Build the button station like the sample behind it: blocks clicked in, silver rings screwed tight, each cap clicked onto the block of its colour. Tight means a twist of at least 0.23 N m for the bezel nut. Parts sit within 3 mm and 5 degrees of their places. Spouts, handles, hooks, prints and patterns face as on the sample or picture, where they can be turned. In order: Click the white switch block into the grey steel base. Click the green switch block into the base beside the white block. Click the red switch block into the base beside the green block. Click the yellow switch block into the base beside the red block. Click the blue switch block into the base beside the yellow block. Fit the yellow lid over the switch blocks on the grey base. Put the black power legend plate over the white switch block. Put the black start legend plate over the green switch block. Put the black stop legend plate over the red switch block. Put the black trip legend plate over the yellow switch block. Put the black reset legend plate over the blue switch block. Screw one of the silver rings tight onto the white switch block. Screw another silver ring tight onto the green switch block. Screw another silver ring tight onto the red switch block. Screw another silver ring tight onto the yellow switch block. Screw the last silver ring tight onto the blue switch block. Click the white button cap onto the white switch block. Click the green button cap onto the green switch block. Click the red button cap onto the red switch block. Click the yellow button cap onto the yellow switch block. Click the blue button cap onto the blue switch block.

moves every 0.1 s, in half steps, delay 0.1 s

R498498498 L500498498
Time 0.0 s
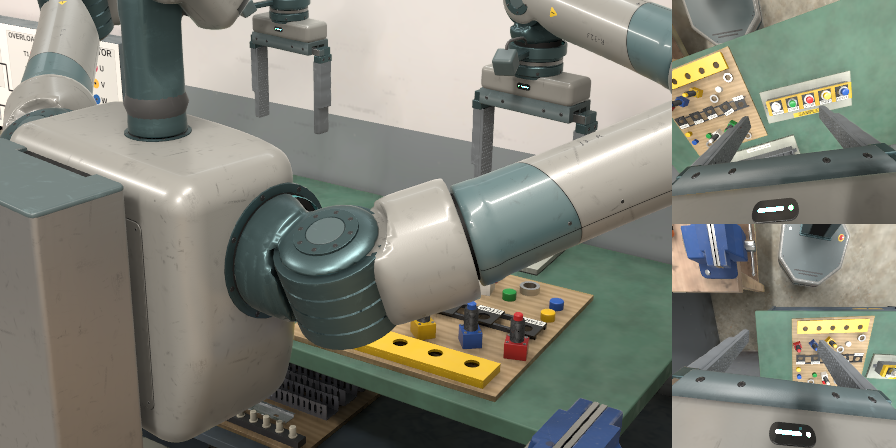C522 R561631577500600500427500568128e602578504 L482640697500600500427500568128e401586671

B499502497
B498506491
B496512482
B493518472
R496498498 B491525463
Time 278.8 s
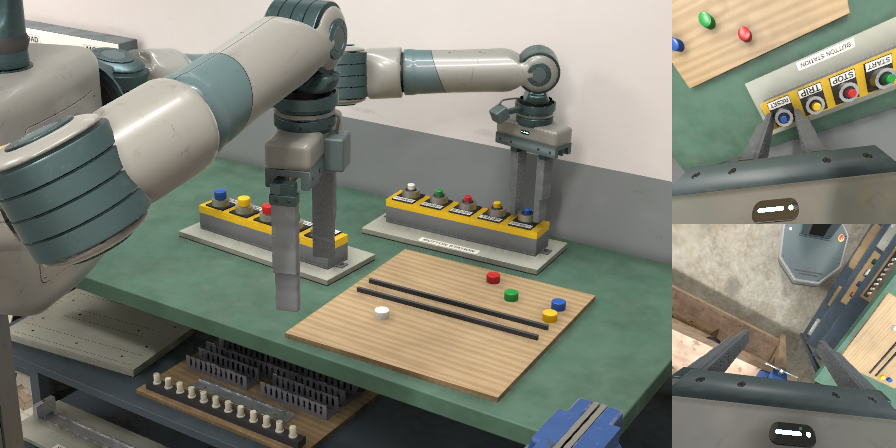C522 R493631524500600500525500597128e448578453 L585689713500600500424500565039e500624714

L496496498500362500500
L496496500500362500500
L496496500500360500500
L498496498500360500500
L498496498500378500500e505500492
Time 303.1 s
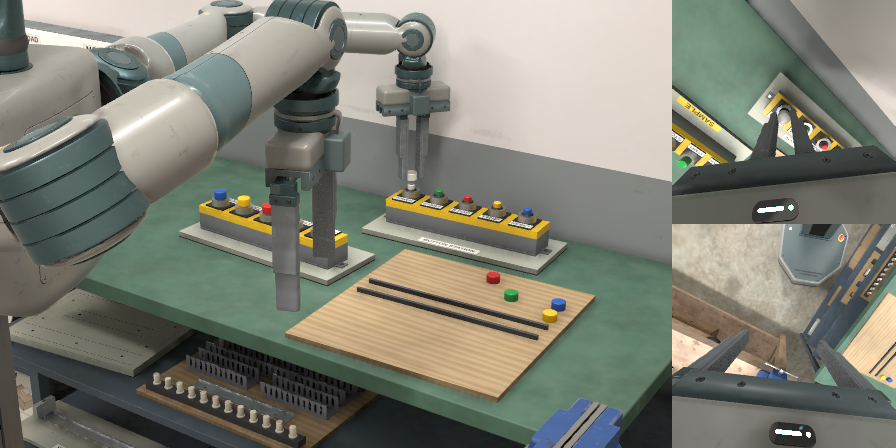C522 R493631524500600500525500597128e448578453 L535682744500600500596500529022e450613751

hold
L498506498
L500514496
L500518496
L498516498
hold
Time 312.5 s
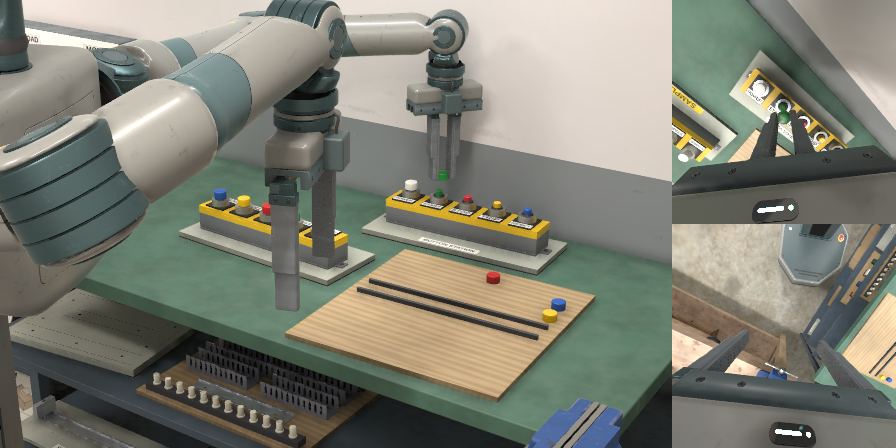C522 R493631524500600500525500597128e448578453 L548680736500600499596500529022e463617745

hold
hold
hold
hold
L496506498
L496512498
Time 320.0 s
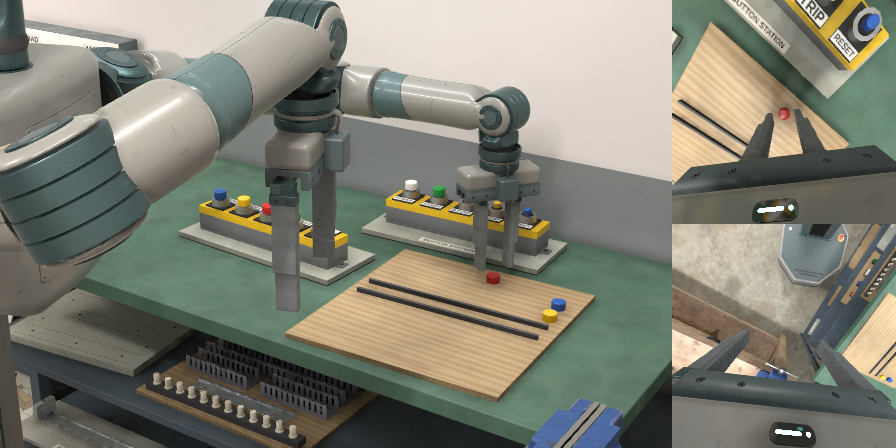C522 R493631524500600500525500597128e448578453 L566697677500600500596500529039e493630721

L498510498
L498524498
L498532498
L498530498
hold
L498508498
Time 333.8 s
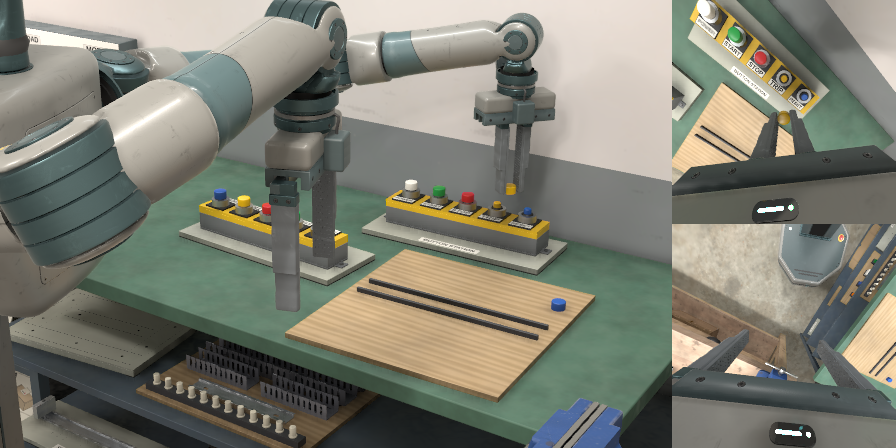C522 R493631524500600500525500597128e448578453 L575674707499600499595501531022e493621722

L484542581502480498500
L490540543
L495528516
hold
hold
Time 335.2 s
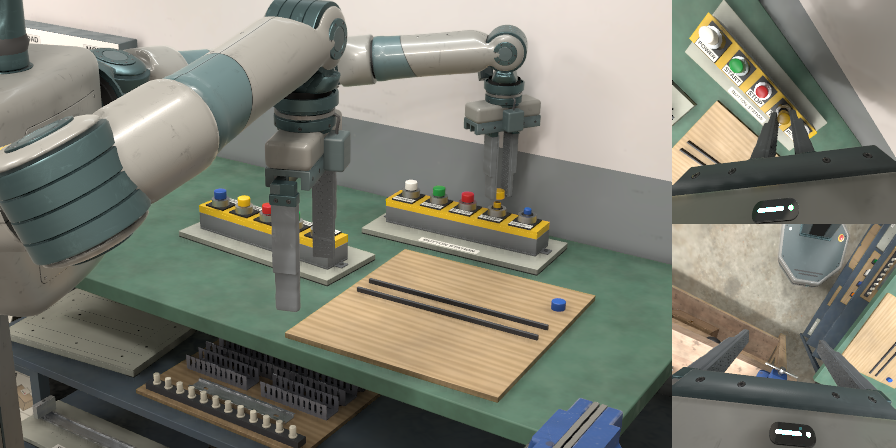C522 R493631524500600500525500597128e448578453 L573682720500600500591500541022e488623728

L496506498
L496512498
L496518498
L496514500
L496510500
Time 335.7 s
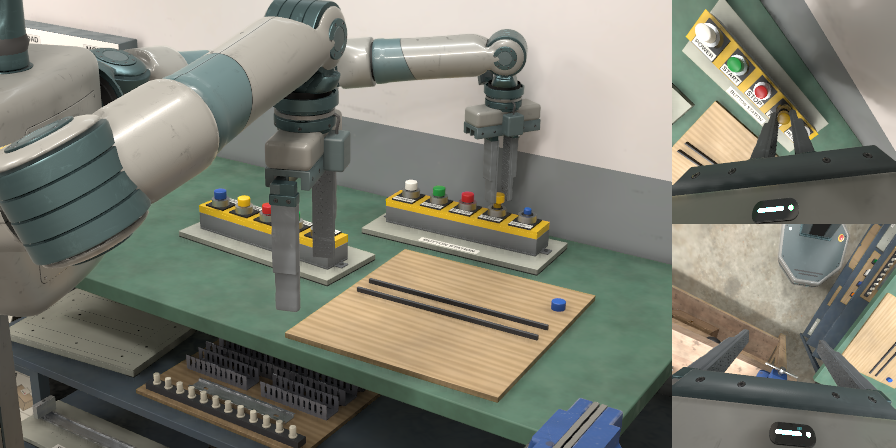C522 R493631524500600500525500597128e448578453 L573685720500600500591500541022e488624728

hold
hold
hold
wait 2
L496496498500500500500
hold
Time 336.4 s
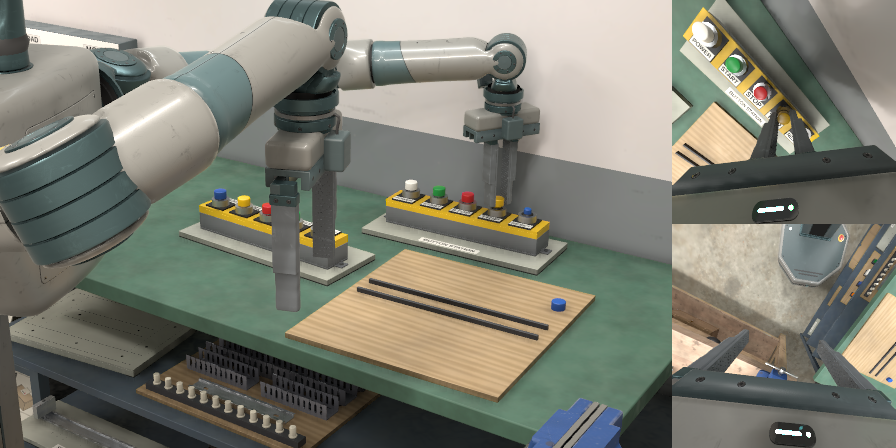C522 R493631524500600500525500597128e448578453 L573686720500600500591500541022e488624728

L498506498
L498516498
L498524498
L498526498
L498528498
hold
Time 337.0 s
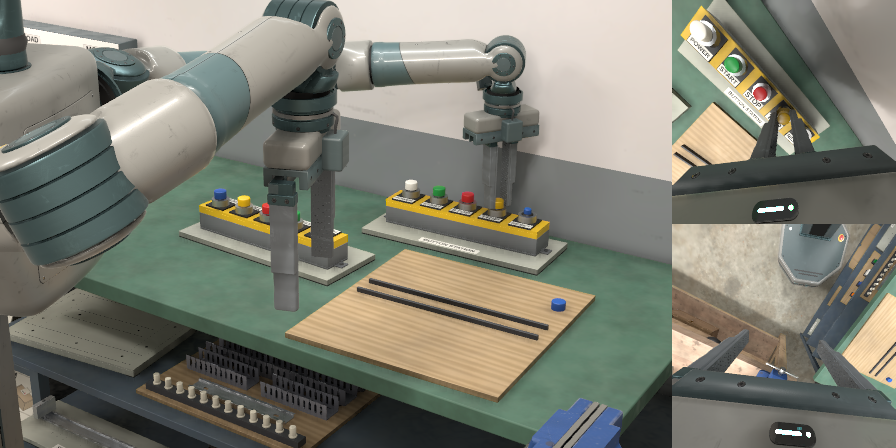C522 R493631524500600500525500597128e448578453 L573687721501600500591499541022e488625728

L498520498
L496510498
L496500498
L496494498
L496492498
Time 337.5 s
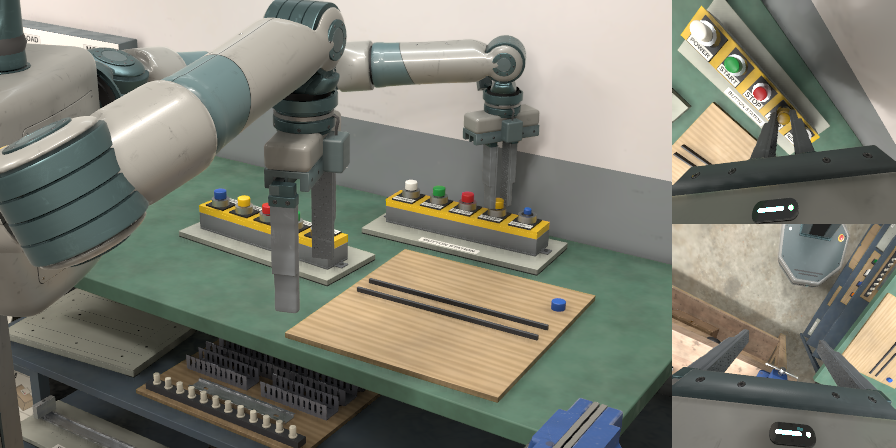C522 R493631524500600500525500597128e449578453 L573687721500600500591500541022e488625727

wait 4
L496496498
hold
hold
hold
L496496498500500500500
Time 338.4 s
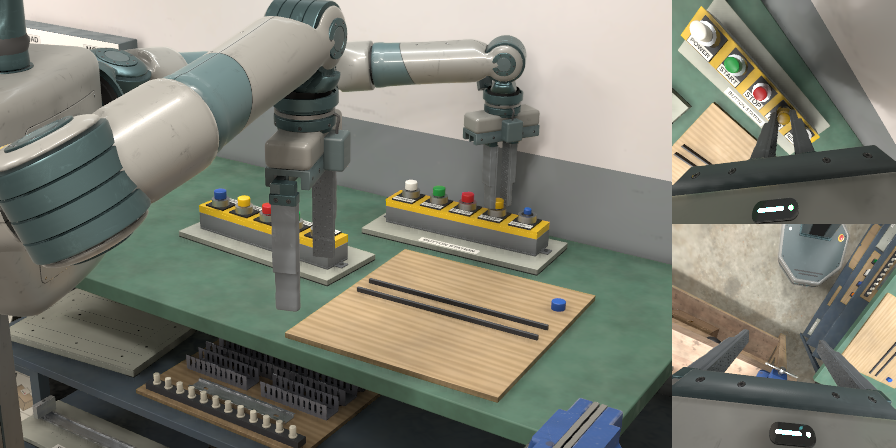C522 R493631524500600500525500597128e448578453 L573687721500600500591500541022e487625728

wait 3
L496496498500500500510
hold
hold
L498486500
L498468498
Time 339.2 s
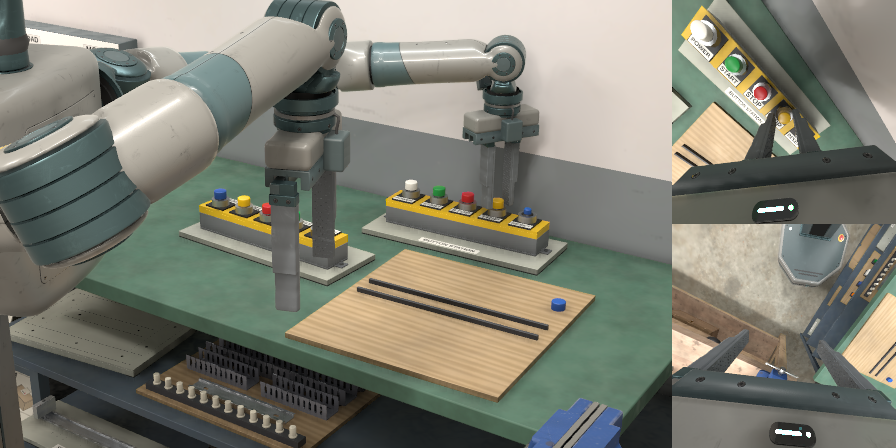C522 R493631524500600500525500597128e448578453 L573686720500600500591500541032e487625728

L504448482
L508432459
L515434427500500502500
L521446400500500502507
L525464380
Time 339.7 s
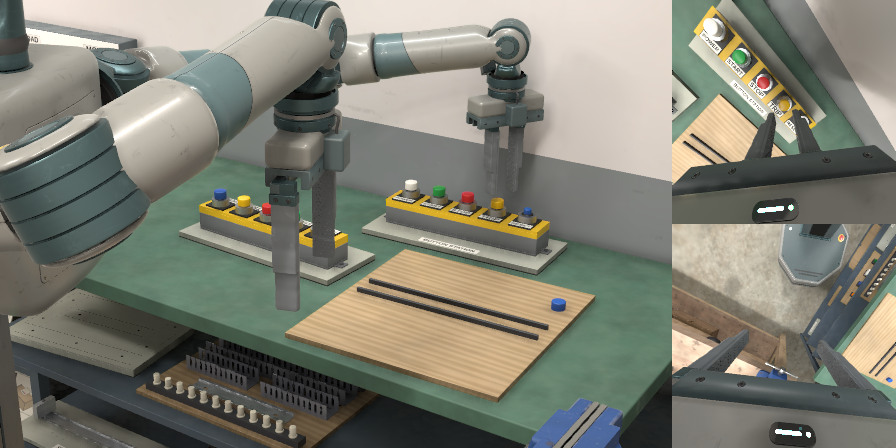C522 R493631524500600500525500597128e448578453 L574677715500600500591500541032e490622726

L528478372
L526486368
L526492368e555500431
L526496368
L528502368
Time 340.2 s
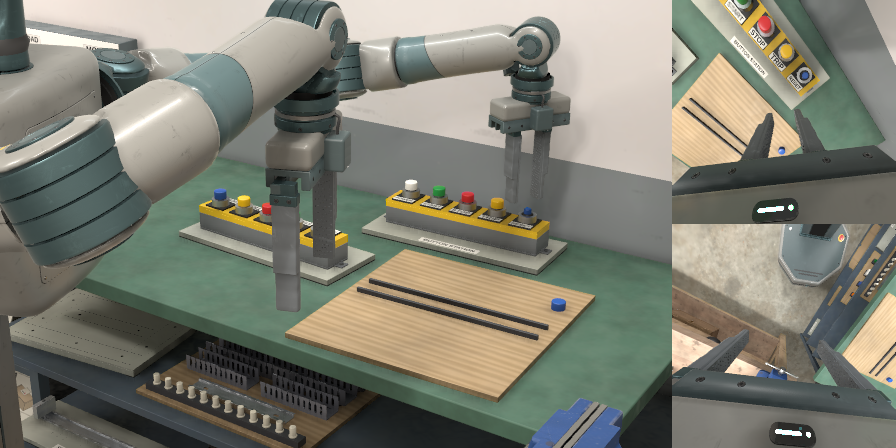C522 R493631524500600500525500597128e448578453 L580672690499600500591501541039e500622714

L528514370
L528528372
L525548382
L522568394
L516586417
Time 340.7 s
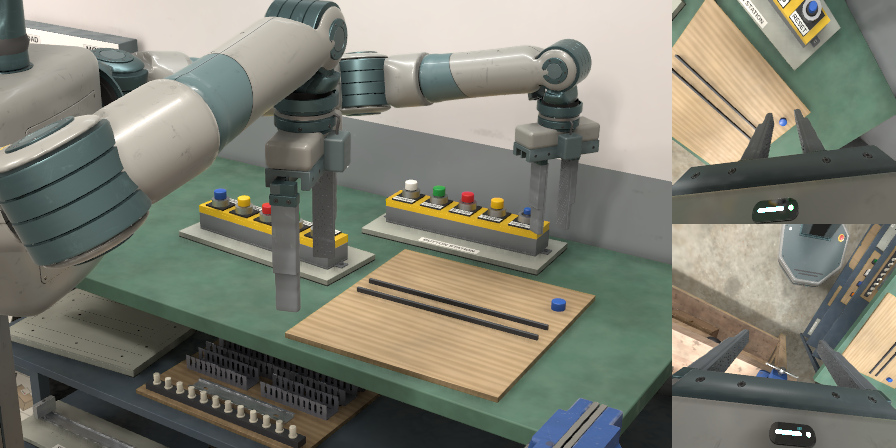C522 R493631524500600500525500597128e448578453 L587677663499600500591501541039e510624698

L509596445
L503588468e505538472
L499568486
L498540496
hold
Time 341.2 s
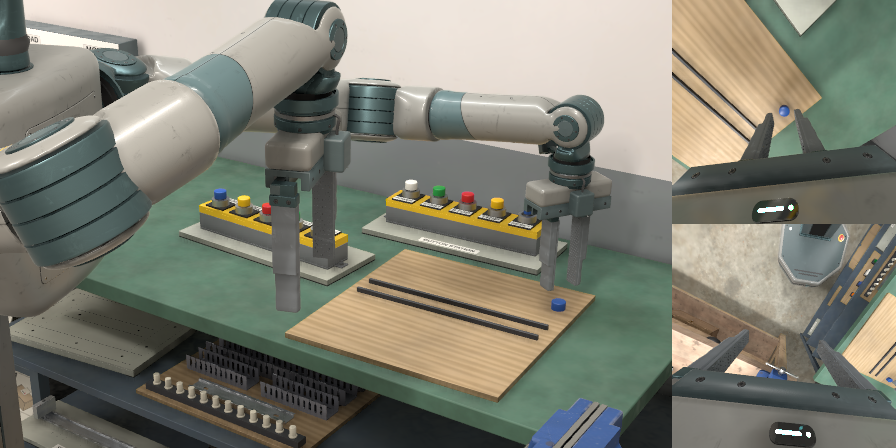C522 R493631524500600500525500597128e448578453 L589696651499600500591501541039e513633689

hold
L498500500
hold
L498498500
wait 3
L496496502
hold
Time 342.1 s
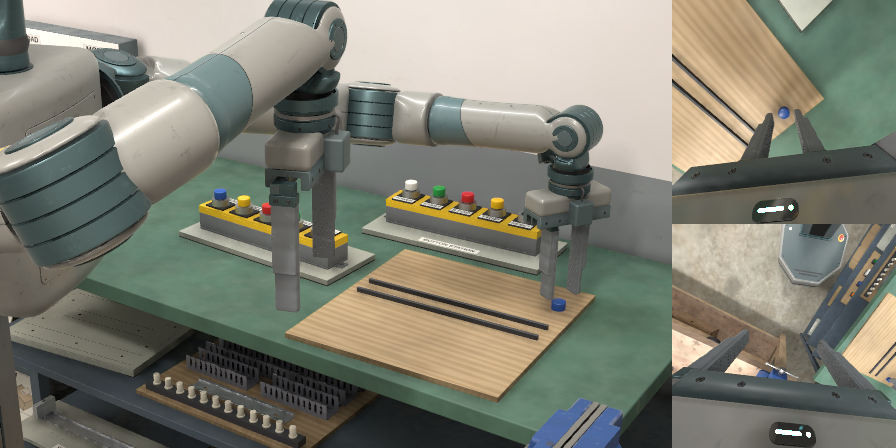C522 R493631524500600500525500597128e448578453 L589697651499600500591501541039e513633689

hold
hold
L498500500
L498512500
L498526500
L496532500500500498500
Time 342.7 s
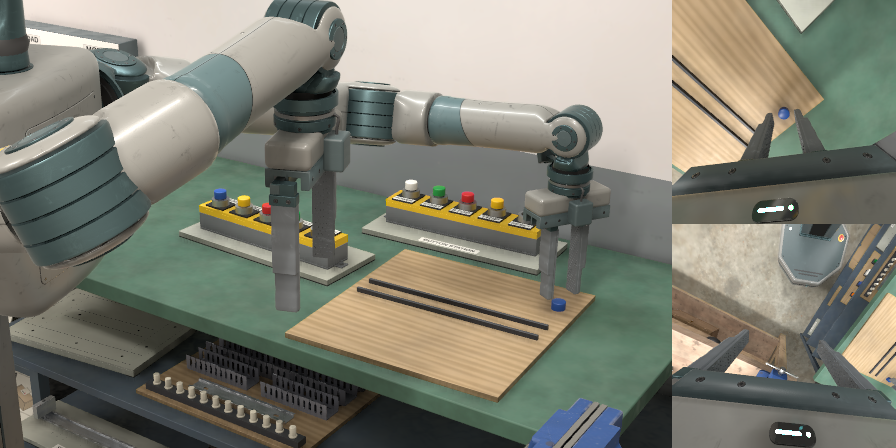C522 R493631524500600500525500597128e448578453 L589698651499600500591501541039e513634690

L496530500
hold
L498508500
hold
L498498498500500500461
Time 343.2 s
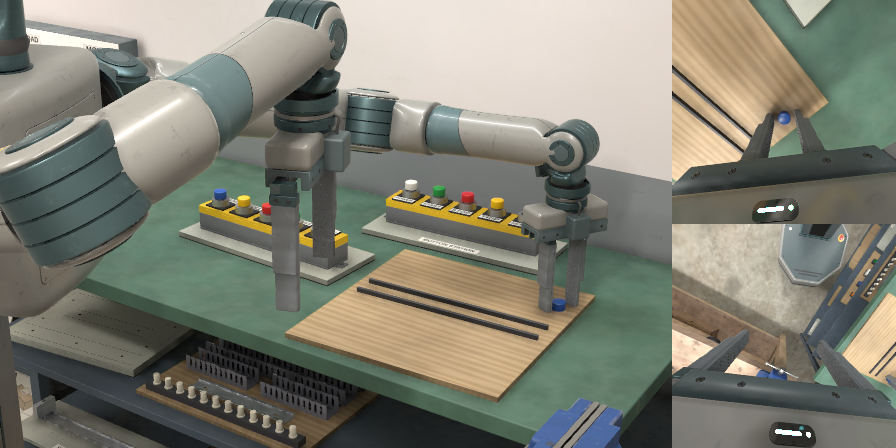C522 R493631524500600500525500597128e448578453 L589703651500600500591500541039e512636690

hold
hold
hold
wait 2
L498480500
L498460502
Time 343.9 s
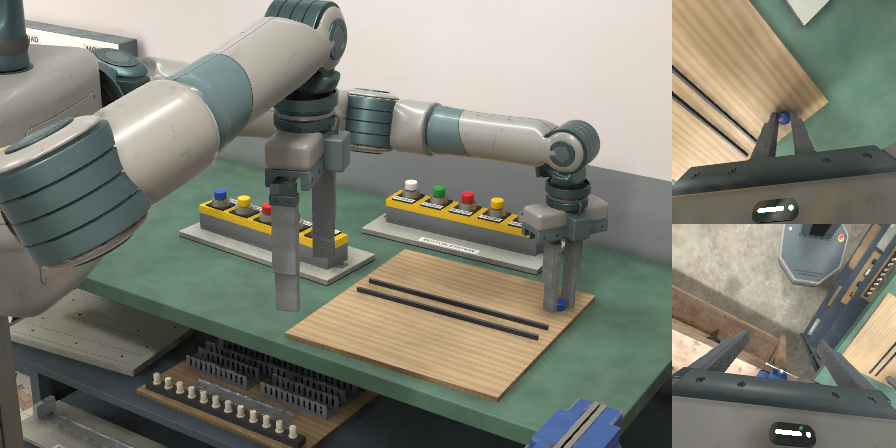C522 R493631524500600500525500597128e448578453 L589703651500600500591500541022e512636689

L497426508
L495402516
L495384534
L493382554
L493396580
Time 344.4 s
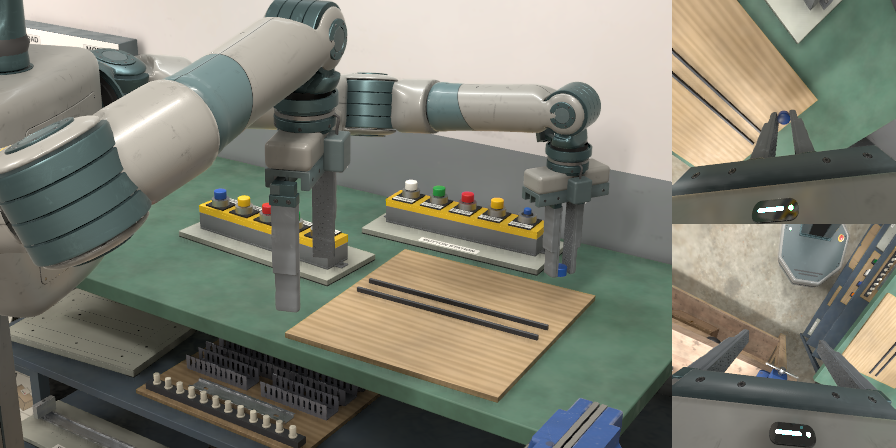C522 R493631524500600500525500597128e448578453 L589684656500600500591500541022e512628693

L490416604e484454545
L489446621e477464552
L488466631
L487484637
L489494638
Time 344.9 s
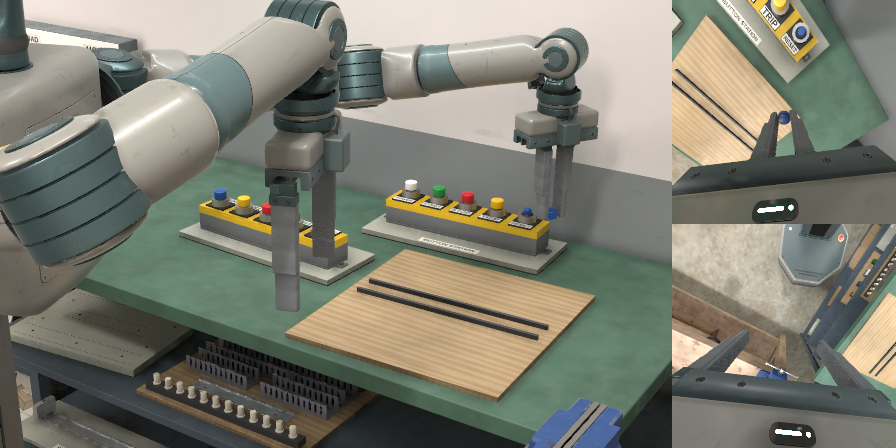C522 R493631524500600500525500597128e448578453 L587673677500600499591500541022e508621703

L489502638
L490512634
L489524623
L490536608
L493542572
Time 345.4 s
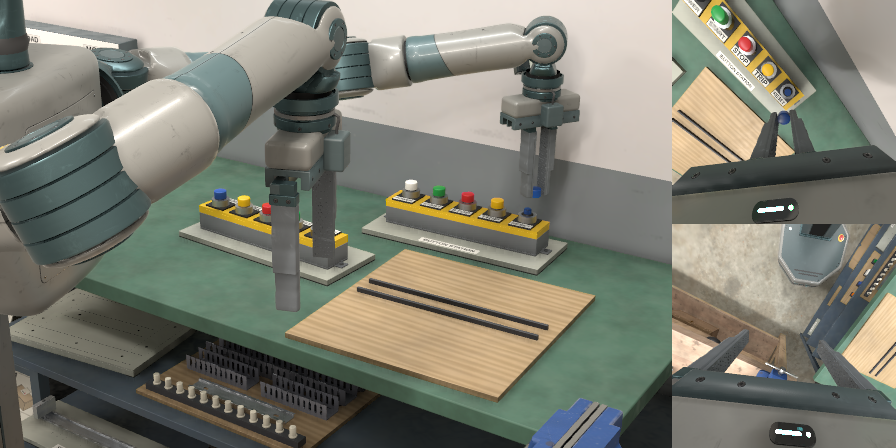C522 R493631524500600500525500597128e448578453 L586676707500600499591501541022e501621713

L494540540
L497526514
hold
hold
L496498498
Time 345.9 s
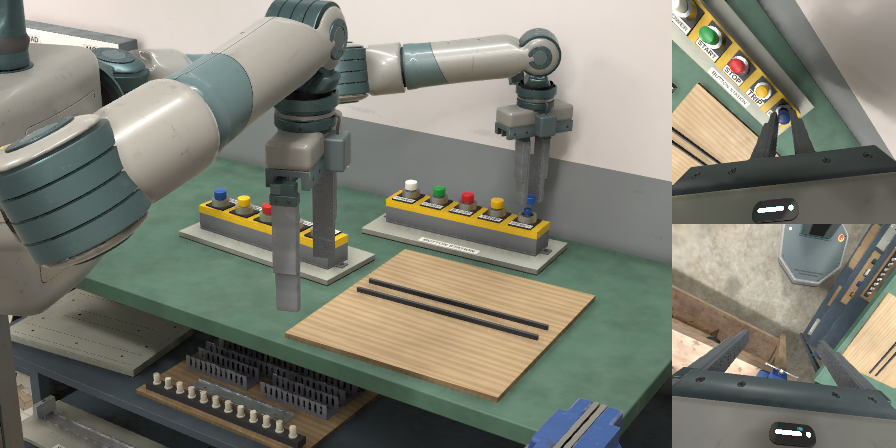C522 R493631524500600500525500597128e448578453 L585682713500600500591500541022e500623714

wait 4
L496496496
hold
hold
hold
L496506498
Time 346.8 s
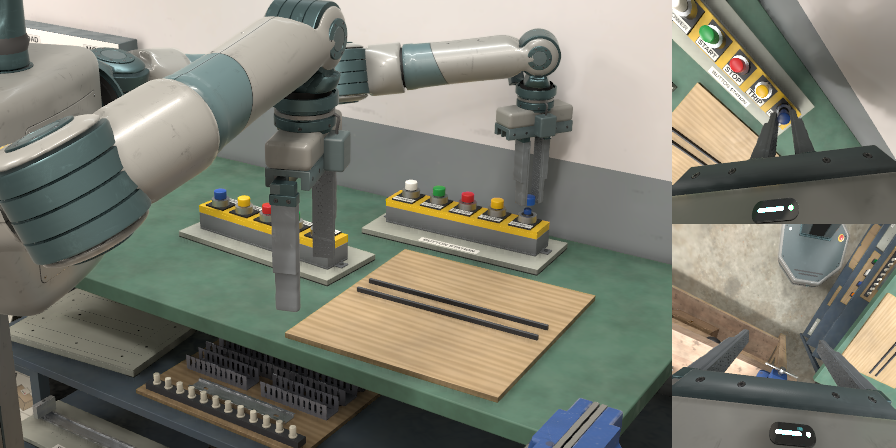C522 R493631524500600500525500597128e448578453 L585682712500600500591500541022e500623714

L496514500
L496518500
L498514500
L498508498
hold
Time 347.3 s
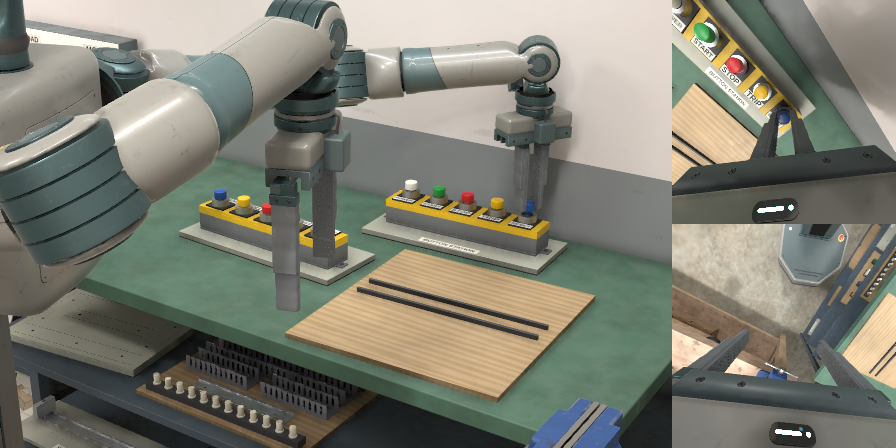C522 R493631524500600500525500597128e448578453 L585685713500600500591500541022e500624714

hold
hold
L496508498
L496518498
L496524498
L496526498
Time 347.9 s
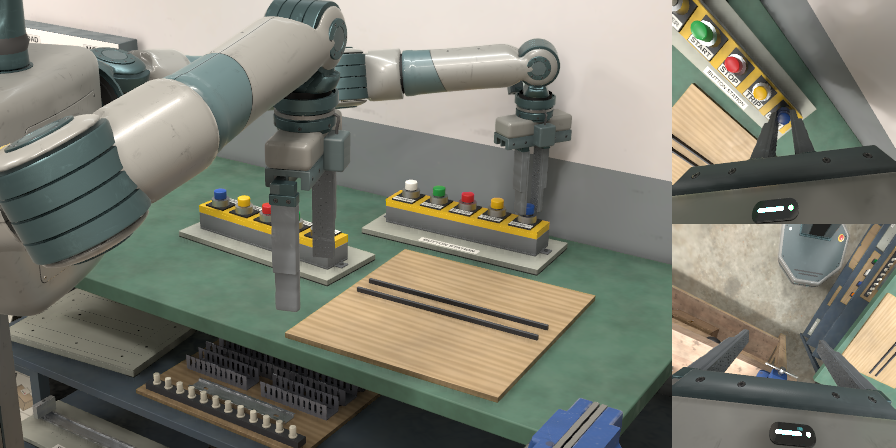C522 R493631524500600500525500597128e448578453 L585687712500600500591500541022e500625714

L496528498
hold
L496520498e507500495
L496510498
L496500498
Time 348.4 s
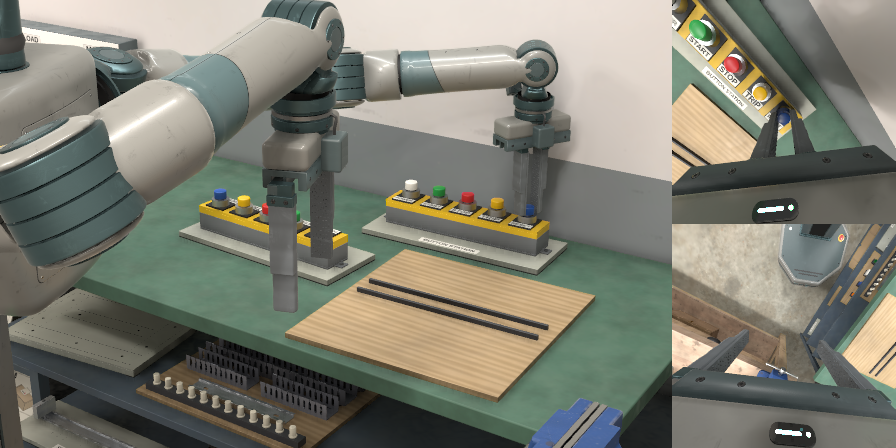C522 R493631524500600500525500597128e449578453 L585687713501600500591499541022e500625714

L496494498
L496492498
hold
hold
hold
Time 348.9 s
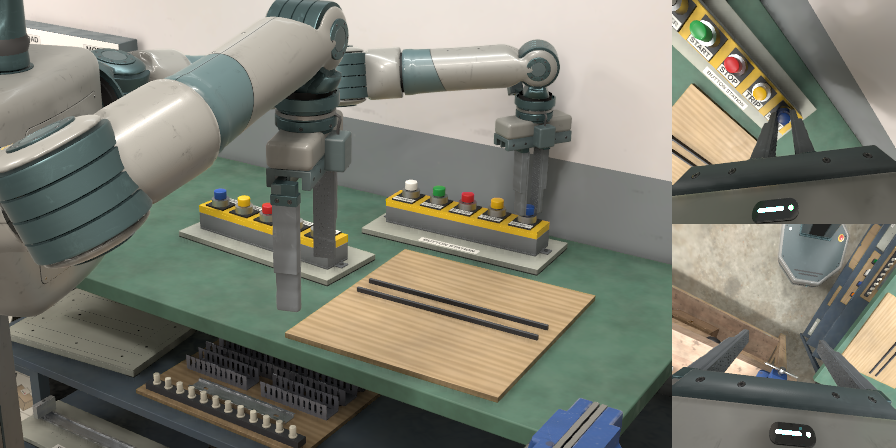C522 R493631524500600500525500597128e448578453 L585687713500600500591500541022e500624715

hold
L496496498
hold
L496496498500500500500
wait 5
L496496498500500500510
hold
hold
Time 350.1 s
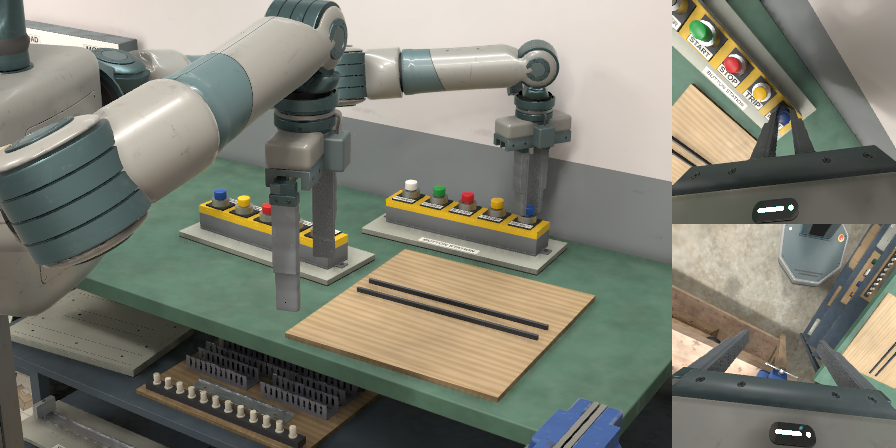C522 R493631524500600500525500597128e448578453 L585687712500600500591500541032e499624715

L496486500
L498468498
L495438493
L487410489
L470396473
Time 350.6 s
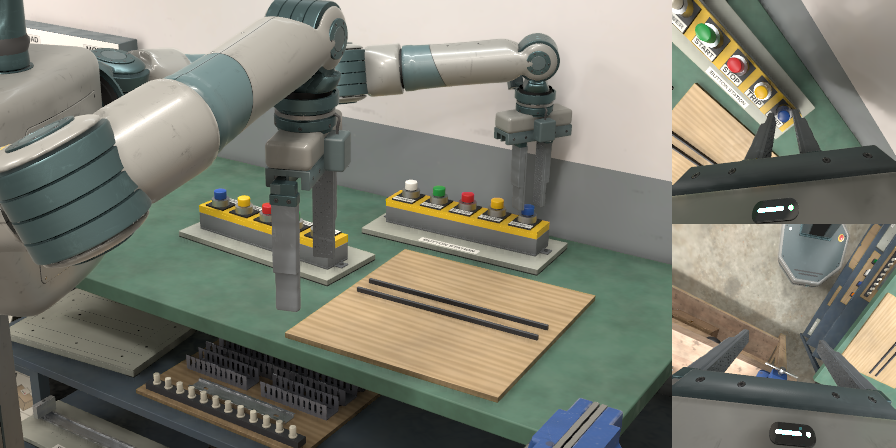C522 R493631524500600500525500597128e448578453 L585681712500600500591500541032e499621715

L450394457500500502540
L429404439500500502540
L417418426500500502540
L413432422500500500518e466486537
L415444422e471472533
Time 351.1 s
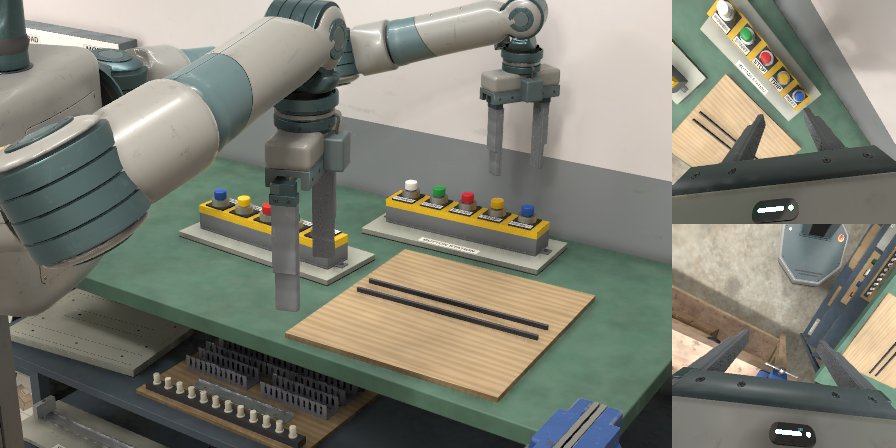C522 R493631524500600500525500597128e448578453 L576663703501600500591499541072e495617721

L426454433
L443466448
L463480468
L480490482
hold
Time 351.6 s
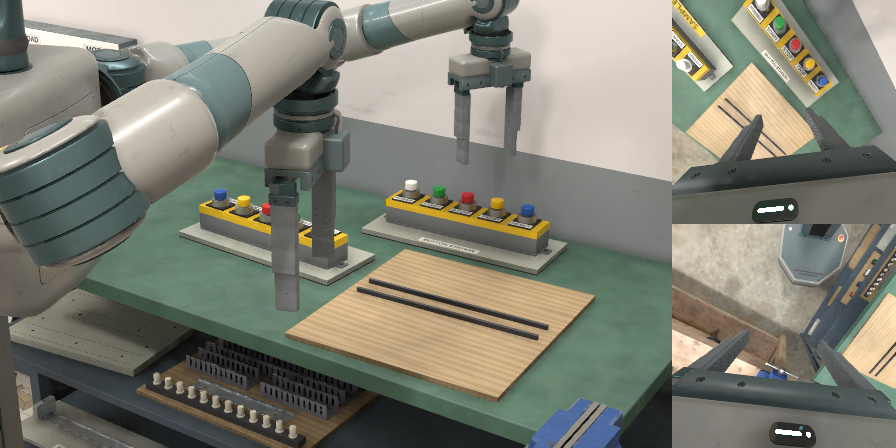C522 R493631524500600500525500597128e448578453 L562654691501600501591499541079e489613727

hold
hold
hold
hold
hold
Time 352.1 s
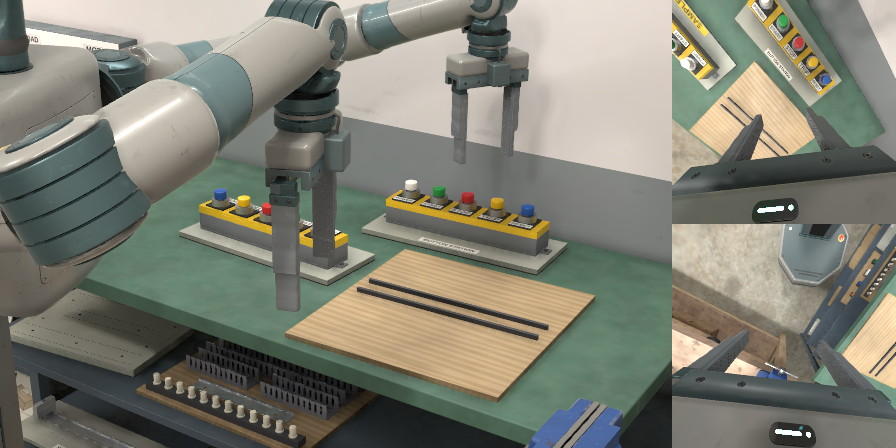C522 R493631524500600500525500597128e448578453 L561653690500600500591500541079e489613727

hold
hold
hold
hold
hold
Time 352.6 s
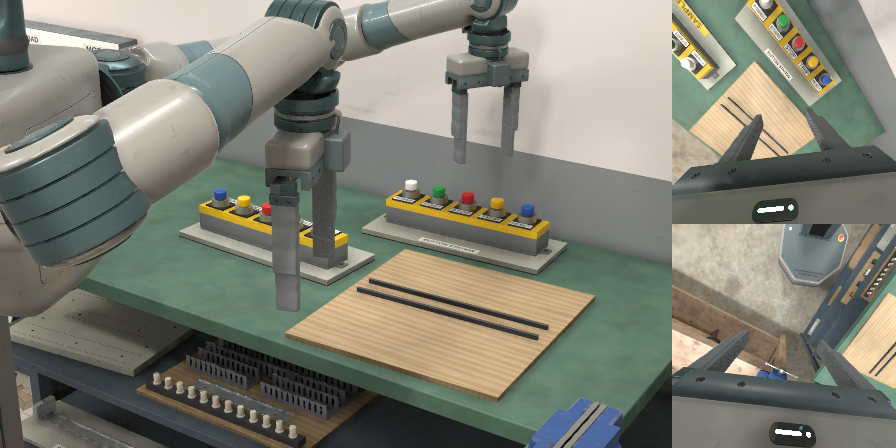C522 R493631524500600500525500597128e448578453 L561653690500600500591500541079e489613727

done
